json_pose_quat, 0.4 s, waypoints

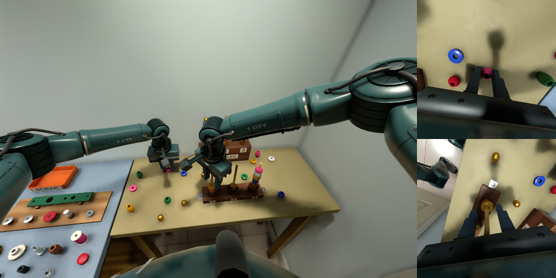R 423 30 876, 0 0 -100, 65 76 0, 40. L 514 221 799, 0 0 -100, -21 98 0, 24. Base. Camera 113 9 1329, 75 8 -65, 11 -99 0
{"right": {"position": [0.423, 0.030, 0.876], "rotation": [0.001, -0.345, -0.939, -0.001], "gripper": 0.040}, "left": {"position": [0.514, 0.221, 0.799], "rotation": [0.002, -0.106, 0.994, -0.002], "gripper": 0.024}, "base": [0.000, 0.000, 0.000]}

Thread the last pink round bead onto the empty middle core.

{"right": {"position": [0.434, 0.017, 0.944], "rotation": [-0.003, -0.341, -0.940, 0.001]}, "left": {"position": [0.511, 0.207, 0.826], "gripper": 0.018}}
